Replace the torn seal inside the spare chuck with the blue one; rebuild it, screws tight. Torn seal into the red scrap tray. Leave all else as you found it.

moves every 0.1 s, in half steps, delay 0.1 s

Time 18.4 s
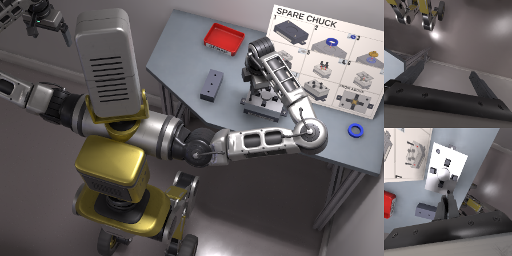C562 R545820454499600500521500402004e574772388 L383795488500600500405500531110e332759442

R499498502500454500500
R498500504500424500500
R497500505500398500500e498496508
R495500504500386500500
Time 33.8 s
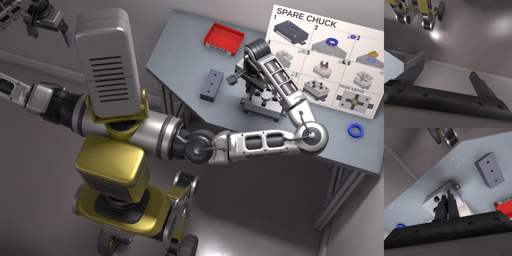C562 R543819452500600501420499560004e576778389 L384795488500600500405500531110e332759442

R505500498500388500500
R505500498500410500500
R504498500500438500500
R502496501500476500500
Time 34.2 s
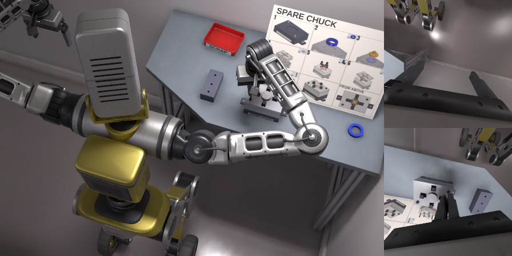C562 R544819452500600500402500479004e576779388 L384795488500600500405500531110e332759442

R500494500500508500500
R498492499501516498500
R498492499500510500500
R500494500
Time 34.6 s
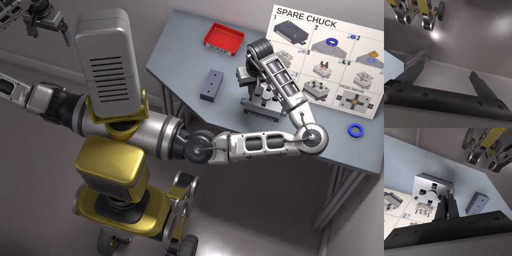C562 R544818452500600501402500480004e576778388 L383795488500600500405500531110e332759442

hold
hold
hold
R500500500501520498500
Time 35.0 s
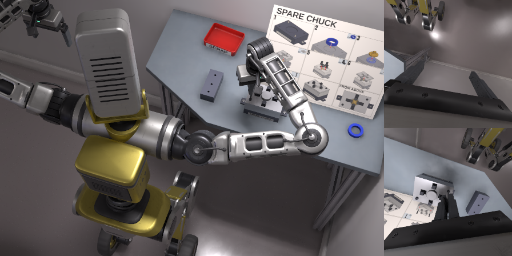C562 R544818452499600500402500481004e576778388 L383795488500600500405500531110e332759442

R497502501501546498500e498490499
R496502500500576500500
R493500501499600502500
R493500501499612502500
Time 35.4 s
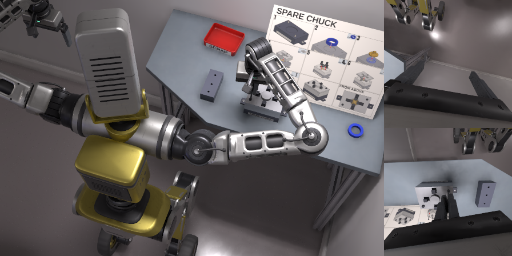C562 R543818452500600500406500535004e575777388 L383795488500600500405500531110e332759442

R495500504500616500500e498490504
R497500505500616500500
R497498505500616500500
R497500505500616500500e497490505
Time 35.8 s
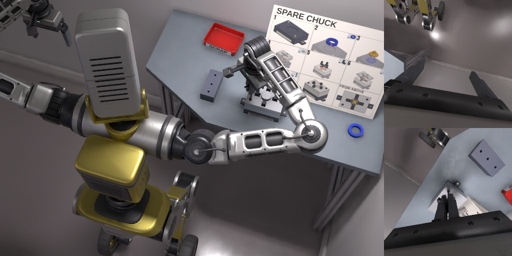C562 R542818453500600500458500591004e575775389 L383795488500600500405500531110e332759442

R499500506500616500500
R501500507500616500500
R502500505500616500500e498494504
R503500506501616498500
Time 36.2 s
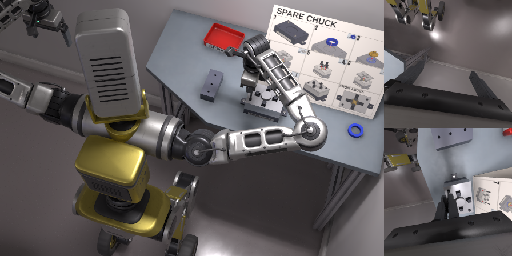C562 R542818454500600499554500584004e575773391 L384795488500600500405500531110e332759442

R504500505501616498500e498492499
R505500503500616500500
R506498501500616500500
R506500501500614500500e498494495
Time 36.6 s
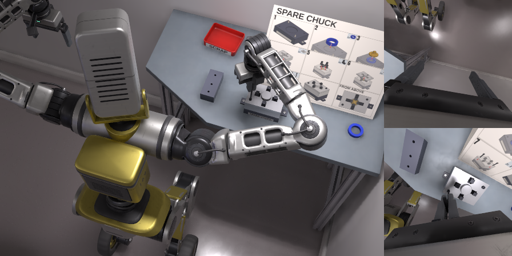C562 R543818455500600499597500522004e574772391 L383795488500600500405500531110e332759442

R507500499500614500500
R505500498500616500500
R506500497500616500500e499496493
R505500496501616498500
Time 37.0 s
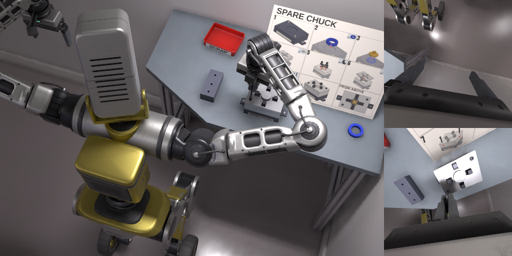C562 R545818455499600500579500439004e574772390 L384795488500600500405500531110e332759442

R503500495501616498500
R501500494500616500500
R501500494499612502500e497494492
R500500496499586502500
